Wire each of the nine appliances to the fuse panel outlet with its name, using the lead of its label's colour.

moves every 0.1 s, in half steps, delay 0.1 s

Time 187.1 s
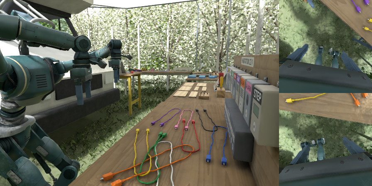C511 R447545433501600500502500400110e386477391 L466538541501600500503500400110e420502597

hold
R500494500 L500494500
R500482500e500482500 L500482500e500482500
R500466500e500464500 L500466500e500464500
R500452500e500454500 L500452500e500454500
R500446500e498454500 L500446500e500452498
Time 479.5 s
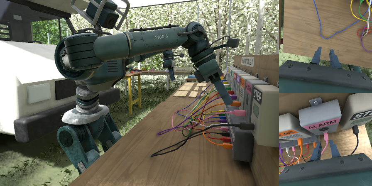C511 R566536383547587483466500406028e469499369 L555540560519598493466500406028e500500622

R506508496
R512514494
R516518491
R518520491
R516520491
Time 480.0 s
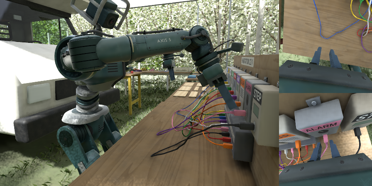C511 R569540381547587483466500406028e471500370 L555540560519598493466500406028e500500622

R514520493
R512516494
R510512496
R506508498
hold
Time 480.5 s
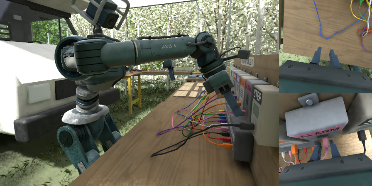C511 R572544379547587483466500406028e473502371 L555540560519598493466500406028e500500622

hold
R500500500500500500472
Re498492500
hold
R500498500
hold
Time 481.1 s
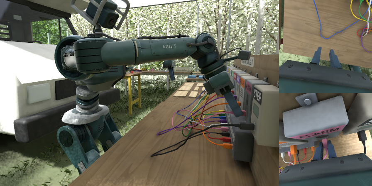C511 R572544379547587483466500406014e473501371 L555539560519598493466500406028e500500622

hold
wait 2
R508502498498500494500
R516504495498500490500
R520504493498498488500
R522504491498498490500
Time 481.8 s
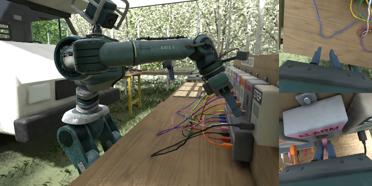C511 R573545379549585482466500406014e473502371 L555539560520598493466500406028e500500622

R520504493498500494500
R520504493500500500500
R520502491502500506500
R520502491502500508500
hold
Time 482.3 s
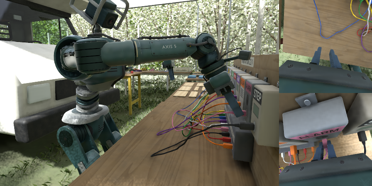C511 R573544379546587484466500406014e474502372 L555539560520598493466500406028e500500622

R522504493500500498500
hold
hold
R508502498
R498502502
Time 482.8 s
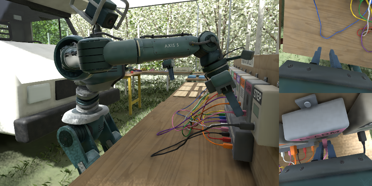C511 R573544379544588484466500406014e475501372 L555539560519598493466500406028e500500622

R496500502
hold
hold
R498500502500498500514
R500500502
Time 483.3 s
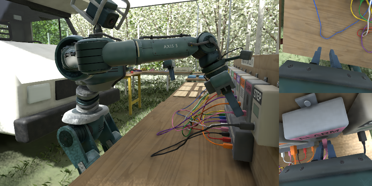C511 R573544379545588484466500406014e474502371 L555540560519598493466500406028e500500622

hold
hold
hold
hold
R486484505
R470468509
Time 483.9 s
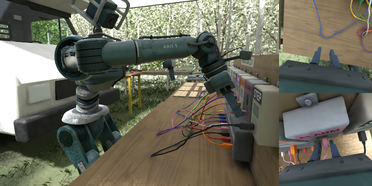C511 R572544379545588484467500406028e474502372 L555540560519598493466500406028e500500622

R449452518
R429448527
R413458529502500504500e439478478
R405472528504500508500
R399488520504500512500
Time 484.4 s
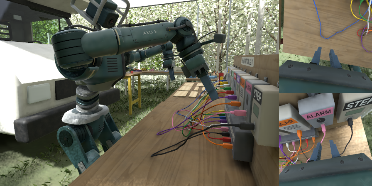C511 R555532385545588484467500406028e463497367 L555540560519598493466500406028e500500622

R394500510505500514500
R394510500505500514500
R394516492505500514500
R393520488505500516500
R395522486505500516500
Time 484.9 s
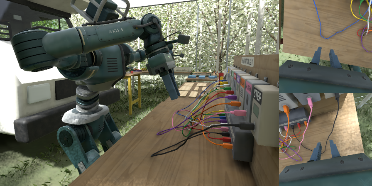C511 R526533386534593488467500406028e442498363 L555540560519598493466500406028e500500622

R395524486507500514500
R395522484507500514500
R403520486504500512500
R416518489502500512500
R438514492502500510500
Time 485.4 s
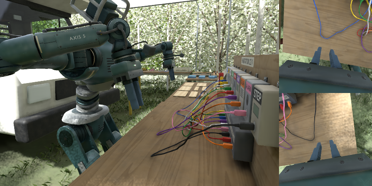C511 R499539382523597492467500406028e417501365 L555540560519598493466500406028e500500622

R460508494502500506500
R480504497
R494502498
hold
hold
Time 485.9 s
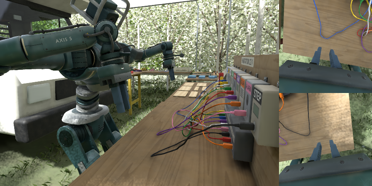C511 R491541380520598493467500406028e408502368 L555540560519598493466500406028e500500622

hold
hold
hold
hold
hold
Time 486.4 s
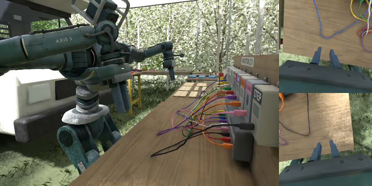C511 R491541380520598493466500406028e408502368 L555540560519598493466500406028e500500622

hold
hold
hold
hold
hold
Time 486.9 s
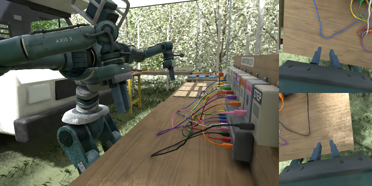C511 R491541380520598493466500406028e408502368 L555540560519598493466500406028e500500622

done
